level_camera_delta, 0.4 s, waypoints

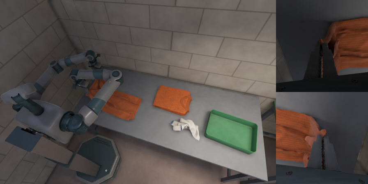R -582 1071 782, 0 100 0, -93 0 38, 3. L -498 1072 997, 0 100 0, 93 0 -37, 4. Base. Camera 1342, -8 81 58, 100 10 0

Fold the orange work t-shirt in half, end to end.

R498500501500500500498 L498500501500500500498 B499454500
